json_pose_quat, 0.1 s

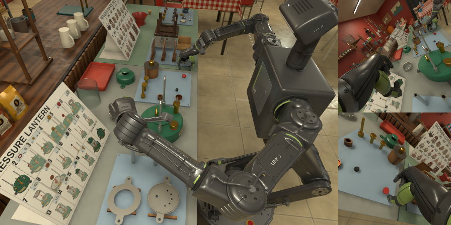R 383 -408 67, 0 0 -100, 99 -14 0, 28, tips 15 17 124, 15 76 126, 6 44 74, -10 40 66, -22 39 59. L 563 190 246, 14 -34 -93, -37 85 -37, 28, tips 16 -17 107, 16 -76 108, 6 -44 74, -10 -40 66, -21 -39 59. Base. Camera 408 705 808, 3 -71 -71, -99 -9 5
{"right": {"position": [0.383, -0.408, 0.067], "rotation": [0.001, 0.754, 0.657, -0.001], "gripper": 0.028, "thumb": [0.015, 0.017, 0.124], "index": [0.015, 0.076, 0.126], "middle": [0.006, 0.044, 0.074], "ring": [-0.010, 0.040, 0.066], "little": [-0.022, 0.039, 0.059]}, "left": {"position": [0.563, 0.190, 0.246], "rotation": [0.034, -0.197, 0.962, -0.185], "gripper": 0.028, "thumb": [0.016, -0.017, 0.107], "index": [0.016, -0.076, 0.108], "middle": [0.006, -0.044, 0.074], "ring": [-0.010, -0.040, 0.066], "little": [-0.021, -0.039, 0.059]}, "base": [0.000, 0.000, 0.000]}

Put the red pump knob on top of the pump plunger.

{"right": {"position": [0.383, -0.407, 0.050], "rotation": [0.002, 0.754, 0.657, 0.001], "thumb": [0.014, 0.016, 0.124], "index": [0.016, 0.076, 0.126], "middle": [0.006, 0.044, 0.075], "ring": [-0.010, 0.041, 0.066], "little": [-0.021, 0.039, 0.060]}, "left": {"little": [-0.022, -0.039, 0.060]}}
